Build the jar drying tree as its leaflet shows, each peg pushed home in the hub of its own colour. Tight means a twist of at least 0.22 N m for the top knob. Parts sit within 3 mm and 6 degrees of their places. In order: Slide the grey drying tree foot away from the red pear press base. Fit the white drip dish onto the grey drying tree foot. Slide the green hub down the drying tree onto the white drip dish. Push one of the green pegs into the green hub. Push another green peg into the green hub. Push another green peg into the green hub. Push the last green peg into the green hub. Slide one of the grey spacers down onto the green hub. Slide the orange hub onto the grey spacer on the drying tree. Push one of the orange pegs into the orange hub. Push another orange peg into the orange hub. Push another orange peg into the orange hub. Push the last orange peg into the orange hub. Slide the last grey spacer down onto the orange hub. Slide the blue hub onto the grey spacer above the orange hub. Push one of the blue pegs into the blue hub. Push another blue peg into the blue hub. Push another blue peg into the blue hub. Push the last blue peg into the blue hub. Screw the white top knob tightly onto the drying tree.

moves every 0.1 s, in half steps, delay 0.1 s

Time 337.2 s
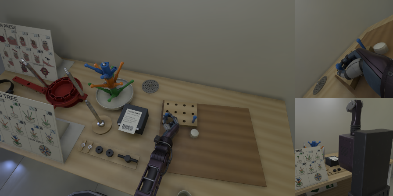C556 R515673337473514595596500527009t513528605i520549606m505550606r492534555l482532550e473649234

Rt501514496l501500498
Rt501512496i499494498l501500498
Rr500500498l501500498
Rm499494498r500500498l500500498
hold
Rr500500498l500500498
R497486499
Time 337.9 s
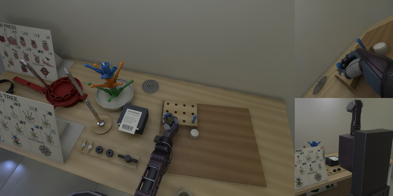C556 R515673337473514595596500527007t513530604i520550605m505550605r492534551l483533546e473649234

R497462499m500494497r499500498l500500498
R500434500495500503500
R501408502490500507500
R502390503484500508500e540452478
R503386505478498510500r500501499l500501499e552428487
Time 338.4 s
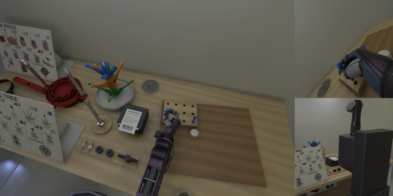C556 R515658338473518595596504527007t513530604i520550605m505550605r491533548l482533544e477644229

R506382506473498513500
R506384506472498516500
R506386506471498514500
R506386506471498514500
R504386507471498514500
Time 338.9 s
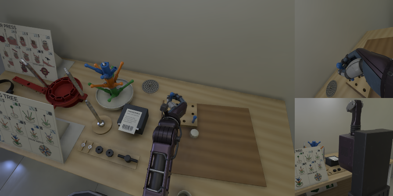C556 R517633339470534589595520525007t513530604i520550605m505550605r492534548l482534543e486628232

R504388507473498513500r500501499l500501500
R503404505477498513500
R502428503482498509500
R499454503489498505500
R498478501
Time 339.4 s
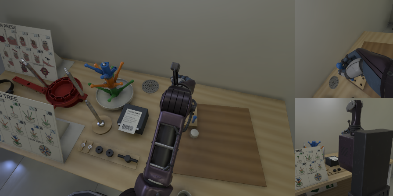C556 R519608340463548580591536520007t513530604i520550605m505550605r492535547l482535543e486610246

hold
R497498499500502500500
hold
R496498498
hold
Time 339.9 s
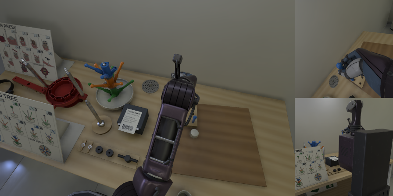C556 R519606341463549579591537519007t513530604i520550605m505550605r492535547l481535543e485608248

B500500501
B501499508
B503497520
B504496535
B506494549
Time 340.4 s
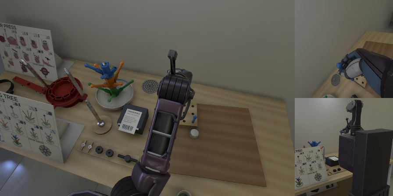C556 R515606346460549577590537523007t513530604i520550605m505550605r492535547l481535543e485608251

R497500502 B508493559
B509492567
B509491573
B509491574
B510491572
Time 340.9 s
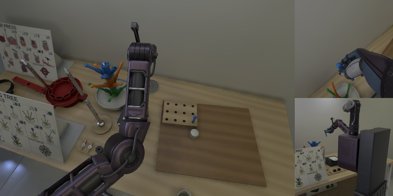C556 R483606380443549565582537544007t513530604i520550605m505550605r492535547l481535543e478608278

B509492567
B508493559
B506494548
B504495536
B502497521
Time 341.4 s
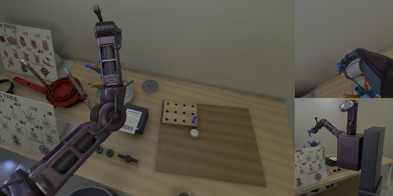C556 R448606404430549551570537560007t513530604i520550605m505550605r492535547l481535543e465608304

hold
hold
hold
hold
hold
R500508500494500500500
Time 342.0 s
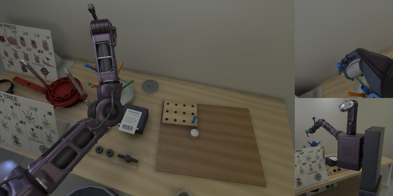C556 R445606405429549550569537562007t513530604i520550605m505550605r492535547l481535543e462608308

R500520502488500499500
R500532506480498499500t501511497r500501500
R501540508474498498500
R500548500474498498500
R499550490478500497500e492490507
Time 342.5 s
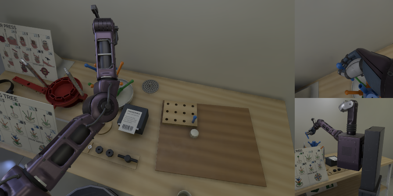C556 R446612407428555542568545557007t513530604i520550605m505550605r492536547l482535543e457605311

R501542480486500499500e517502489
R502526476e529510482
R501514482498500500500e521508487
hold
hold
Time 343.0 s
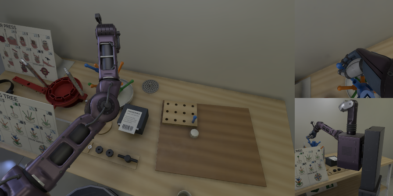C556 R446622403429560535569551552007t513530605i520550605m505550605r492536547l482535543e460606310

R496498496
hold
hold
hold
hold
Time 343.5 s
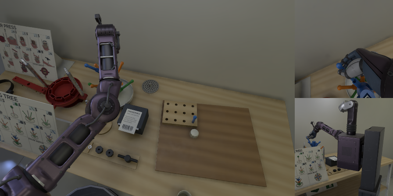C556 R446622403429560535569551552007t513530605i520550605m505550605r492536547l482535543e460606310

hold
R498500494498500500500
R499504492496498500500
R499506490e508498493
R497506488498500500500e513496491
R499506488
R499506488
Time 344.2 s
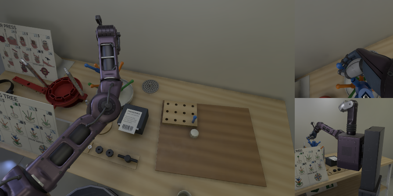C556 R446624402428561534568552551007t513530605i520550605m505550605r492536547l482535543e462605309

R499506488
R497506488500498500500
R497508488
R497506490500498500500
R497506490500496500500
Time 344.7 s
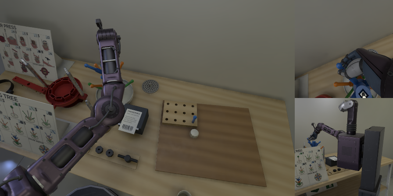C556 R446626399428561533568552552007t513530605i520550605m505550605r492536547l482535543e464607307

R497506488
R497508488
R499506488
R499506488
R499506490
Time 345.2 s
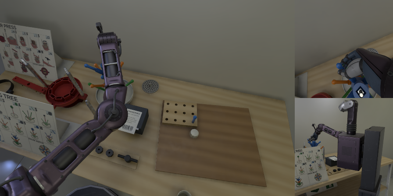C556 R446628397428561532567552553007t513530605i520550605m505550605r492536547l482535543e467609305

R497506492
R498496498
hold
hold
R498498498
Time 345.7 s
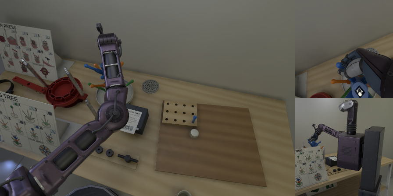C556 R446628397428561532567552553007t514531605i520550605m505550605r492536547l482535543e467609304

hold
hold
R498498498t499506498i500497499m500496498
Rt500501500i500499500m500499500
Rt500498500i500502500m500502500
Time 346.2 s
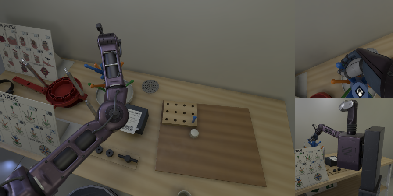C556 R446628397428561532567552553007t514530605i520550605m505550605r492536547l482535543e467609304

Rt500497500i500504500m500504500
Rt500496500i500505500m500505500
Rt500497500m500503500
Rt500497500i500501500m500501500r500498502l500499503
Rt499498500r500498505
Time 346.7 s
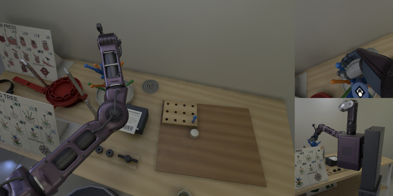C556 R446628397428561532567552553017t514526605i520555605m505555605r492536547l482535543e467609304

R498494504t499493500i500505500m500505500r500500504l501498503
R499478518r500500503l501499503
R510468525500502494500t499497500i500503500m500503500r500500502l501499503
R539472515499506484500l500500503
R568486495496510476500r500500502e508468495
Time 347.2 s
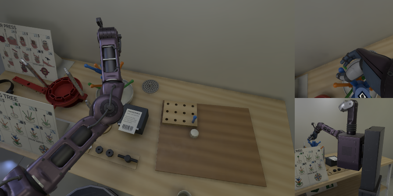C556 R447624401429563532569551552027t513520605i520559605m505559605r492534552l482533548e463606308

R585502476496514470500
R578512469496512472500r500500502
R558514474499508478500
R537508483499506486500
R515502491499504492500
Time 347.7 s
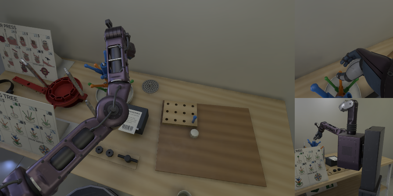C556 R466626396447577536582536544026t512520605i520558605m505559605r492534555l482533550e468603304

hold
hold
hold
B497499492
B491497476
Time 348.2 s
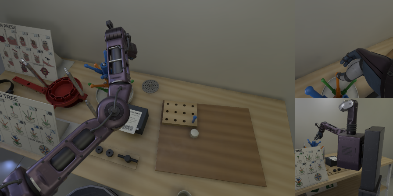C556 R468627395450578536584534543026t512520605i520558605m505559605r492534555l482533550e469603303

B485495459
B480493445
B478492439
B478492440
B482494450
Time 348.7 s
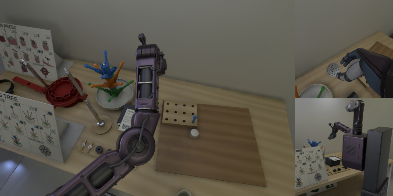C556 R503626368457578545590534527026t512520605i520558605m505559605r492534555l482533550e486603281

B487496465
R494500502 B494498484
hold
hold
hold
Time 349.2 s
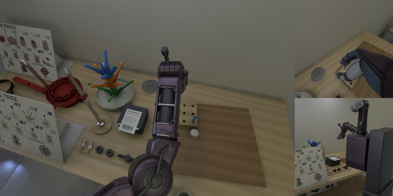C556 R517626354461578548592534520026t512520605i520558605m505559605r492534555l482533550e495603264

hold
hold
hold
hold
R509512490498502494500
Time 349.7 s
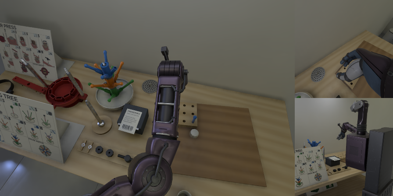C556 R517627354461578548592534520026t512520605i520558605m505559605r492534555l482533550e494603264

R523528480497504491500
R538546468493506486500
R546554461492508482500
R551562457491510480500
R554564454492510477500
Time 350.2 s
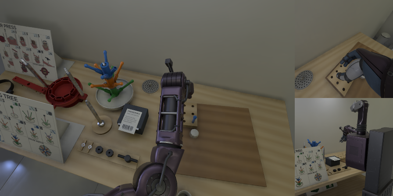C556 R526637348472585546596524514026t512520605i520558605m505559605r492534555l482533550e497606260

R553564457492510477500
R553564457490510478500
R551562457491510480500
R548560460491510480500
R538546468493508486500
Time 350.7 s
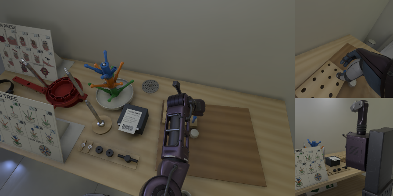C556 R540654337492591540600507504026t512520605i520558605m505559605r492534555l482533550e500611253

R524532477494504489500
R513514487498502494500
hold
hold
hold
